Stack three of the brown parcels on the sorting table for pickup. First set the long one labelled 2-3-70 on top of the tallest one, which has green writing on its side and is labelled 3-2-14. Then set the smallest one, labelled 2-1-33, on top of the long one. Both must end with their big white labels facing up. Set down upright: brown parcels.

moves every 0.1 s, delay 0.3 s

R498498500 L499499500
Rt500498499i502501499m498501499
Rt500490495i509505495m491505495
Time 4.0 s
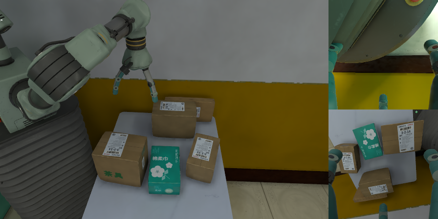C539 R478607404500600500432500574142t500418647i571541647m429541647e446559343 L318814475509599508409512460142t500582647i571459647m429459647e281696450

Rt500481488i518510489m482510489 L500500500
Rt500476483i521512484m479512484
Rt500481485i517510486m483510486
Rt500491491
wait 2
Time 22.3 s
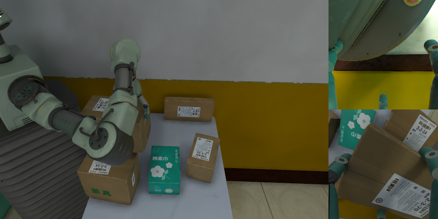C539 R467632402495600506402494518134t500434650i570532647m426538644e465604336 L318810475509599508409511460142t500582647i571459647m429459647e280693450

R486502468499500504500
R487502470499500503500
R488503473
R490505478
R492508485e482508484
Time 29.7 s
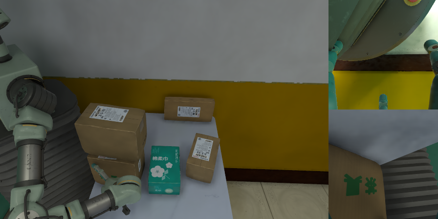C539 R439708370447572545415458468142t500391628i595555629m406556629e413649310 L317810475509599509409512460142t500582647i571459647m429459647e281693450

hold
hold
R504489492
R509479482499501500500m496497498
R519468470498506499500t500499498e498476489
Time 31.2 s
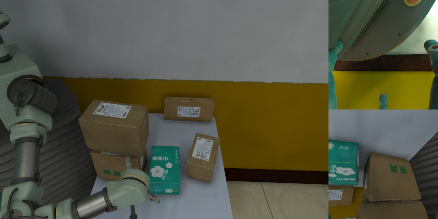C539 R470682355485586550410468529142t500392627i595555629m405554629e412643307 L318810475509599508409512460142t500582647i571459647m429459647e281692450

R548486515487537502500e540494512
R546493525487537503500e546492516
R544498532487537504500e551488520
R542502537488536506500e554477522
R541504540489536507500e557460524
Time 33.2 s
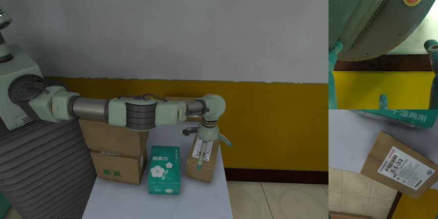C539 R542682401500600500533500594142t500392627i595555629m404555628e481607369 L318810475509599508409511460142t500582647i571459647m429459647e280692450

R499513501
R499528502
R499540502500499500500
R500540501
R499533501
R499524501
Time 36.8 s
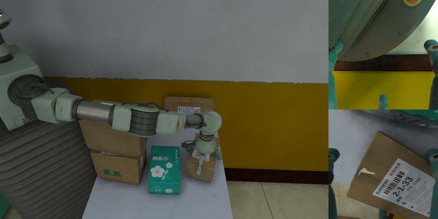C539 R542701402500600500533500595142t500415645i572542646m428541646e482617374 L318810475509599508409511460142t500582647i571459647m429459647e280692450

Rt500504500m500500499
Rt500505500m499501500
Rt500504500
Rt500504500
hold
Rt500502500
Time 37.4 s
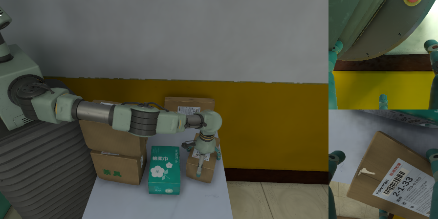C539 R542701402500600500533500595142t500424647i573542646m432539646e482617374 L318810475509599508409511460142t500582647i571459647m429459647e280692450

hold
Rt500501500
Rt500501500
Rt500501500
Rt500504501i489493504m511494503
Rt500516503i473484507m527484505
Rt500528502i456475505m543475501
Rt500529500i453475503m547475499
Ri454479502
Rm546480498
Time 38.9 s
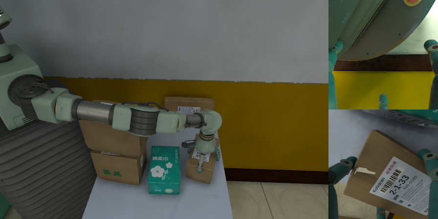C539 R542701402500600500533500595117t500444649i566532649m436530648e482617374 L318810475509599508409511460142t500582647i571459647m429459647e280692450

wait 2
R499495499
R499491499
R499485499
R499479501
R498473502t500520499i456482501m546482498
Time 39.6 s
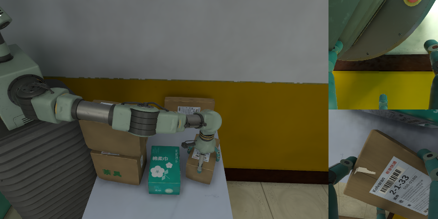C539 R542701402500600500533500595117t500444649i566532649m436530648e482617373 L318810475509599508409511460142t500582647i571459647m429459647e280692450

R498471502
R498478501
R499487500501500500500
hold
hold
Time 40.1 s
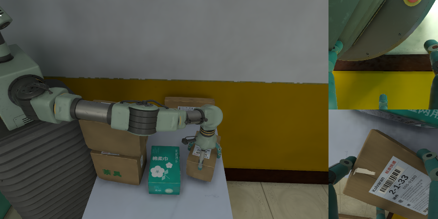C539 R542693402500600500533500595117t500443649i565532649m436529648e482612371 L318810475509599508409511460142t500582647i571459647m429459647e280692450

hold
R498480504501496499500
R497464507501492499500
R497446511501487499500
R497439512501484500500
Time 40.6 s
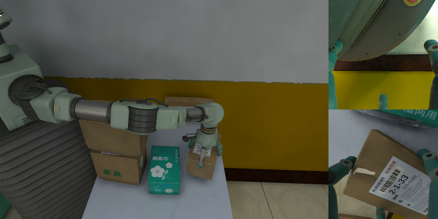C539 R542691402500600500533500595117t500443649i565532649m436529648e482611371 L318810475509599508409511460142t500582647i571459647m429459647e280692450

R497434514501481500500
R496433514501480500500i457482501m547483498
R494433514501479499500
R492434513500478499500
R488435511500478499500
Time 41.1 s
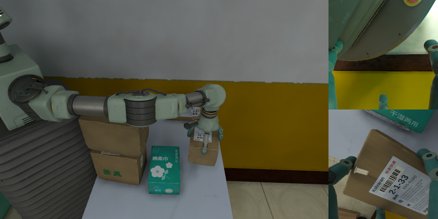C539 R542671406500600501514499599117t500443649i565532649m436529648e481601371 L318810475509599508409511460142t500582647i571459647m429459647e280692450

R485436510500478500500
R481438509501478500500
R477440508501477500500e492474499
R473443506501477500500e491477495
R469445505501478500500
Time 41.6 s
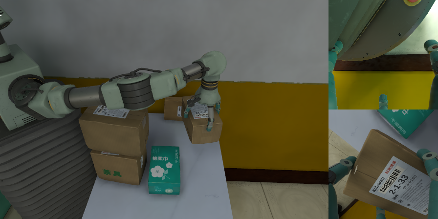C539 R539643411501600501481500598117t500443649i566531649m436530648e479587373 L318810475509599508409511460142t500582647i571459647m429459647e280692450

R465449503500478500500
R460451501500478500500
R455455499500477500500
R451459497501477501500
R447466495501477501500
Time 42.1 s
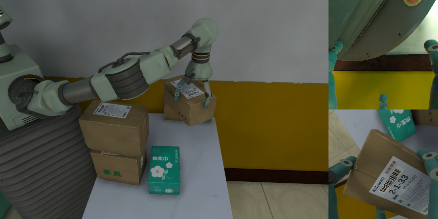C539 R529622414501600501452499588117t500443649i566531649m436530648e474576369 L318810475509599508409511460142t500582647i571459647m429459647e280692450

R443471494501478501500e486494473
R439478492500478501500e488500472
R437485491500478501500e489504472
R435493490500479501500e489507472
R435498489501480501500
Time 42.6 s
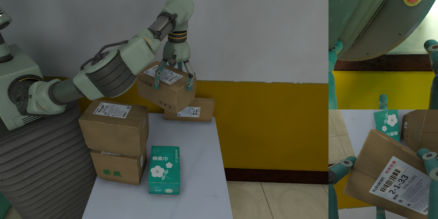C539 R507604413501600502423500563117t500443649i566531649m436530648e466568359 L318810475509599508409511460142t500582647i571459647m429459647e280692450

R436504488501481501500e496518476
R439508488500482501500e499520480
R447510489500485501500
R457510491500489502500
R473505494500494502500
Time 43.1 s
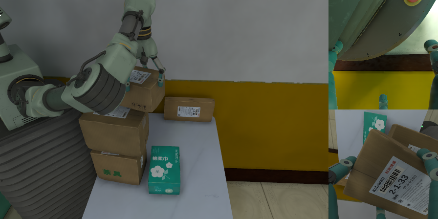C539 R480601408502600502407501536117t500443649i566531649m436530648e462572346 L318810475509599508409511460142t500582647i571459647m429459647e281692450

hold
hold
R498498501
hold
hold
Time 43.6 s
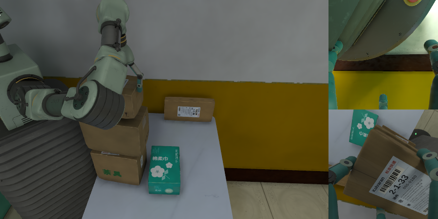C539 R464605405501600502402501521117t500443649i566531649m436530648e462578342 L318810475509599508409511460142t500582647i571459647m429459647e281692450

R498497500500500501500
hold
R498501500499500502500
R499508501498500502500
R499513501498500502500
R499515501
R498512501
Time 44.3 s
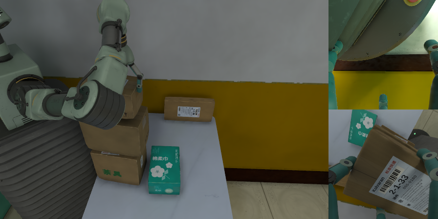C539 R463606405500600502402500521117t500443649i566531649m436530648e462578342 L318810475509599508409511460142t500582647i571459647m429459647e281692450

R498508500
R498503500
R498500500
hold
hold
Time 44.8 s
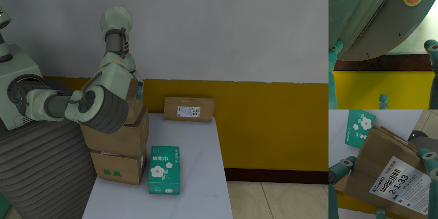C539 R464612405499600500402499521117t500443649i566531649m436530648e464582342 L318810475509599508409511460142t500582647i571459647m429459647e281692450

hold
R498499501t500510501i478491504m523490503
Rt500499500i500500501m500500501
Rt500499500i501501500m499501500
R499499500t500498500i501501500m499502500
Rt500497500i501501499m499502500
R498499500500500500500t500489500i505506497m494506499
Rt500477496i515514489m485514492
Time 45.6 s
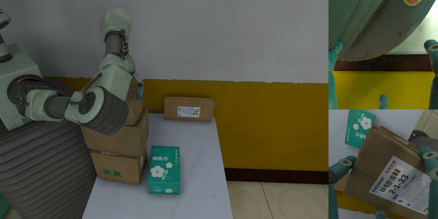C539 R463613405499600500402499521122t500441649i569533648m434530648e464582342 L318810475509599508409511460142t500582647i571459647m429459647e281692450

Rt500469489i523520482m481518486
Rt500470485i522516483m478518483
R499492500t500475484i513510489m484512487
R499479500t500484488
R504465501
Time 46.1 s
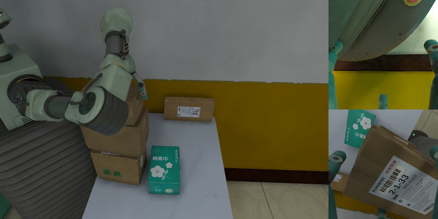C539 R463613405499600500402499521142t500418646i582545640m421543642e464582342 L318810475509599508409511460142t500582647i571459647m429459647e281692450

R513456501t500496496
R525457502
R538466502
R544477502
R543485502
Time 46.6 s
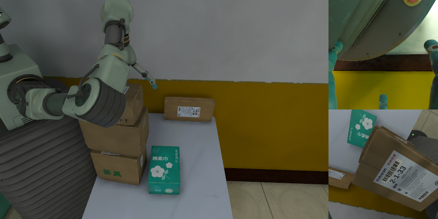C539 R465604405498600500402498521142t500392628i595555629m405555629e462576343 L318810475509599508409511460142t500582647i571459647m429459647e281692450

R533490502
R518494501
hold
hold
hold
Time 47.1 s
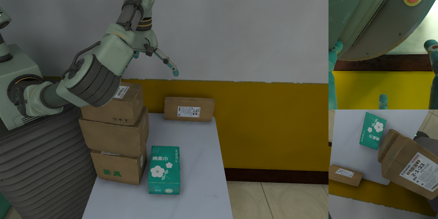C539 R483594406498600500402498521142t500391627i595555629m405555629e460566349 L318810475509599508409511460142t500582647i571459647m429459647e281692450

hold
hold
hold
hold
hold
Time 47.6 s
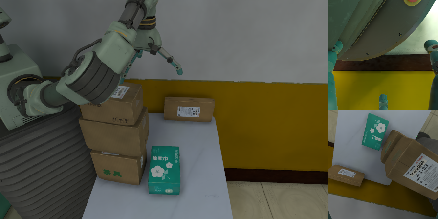C539 R485593406498600500402498521142t500391627i595555629m405555629e460565349 L318810475509599508409511460142t500582647i571459647m429459647e281692450

hold
hold
hold
hold
hold
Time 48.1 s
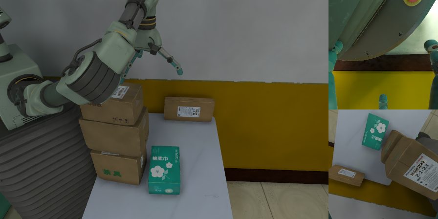C539 R485593406498600500402499521142t500391627i595555629m405555629e460566349 L318810475509599508409511460142t500582647i571459647m429459647e281692450

done
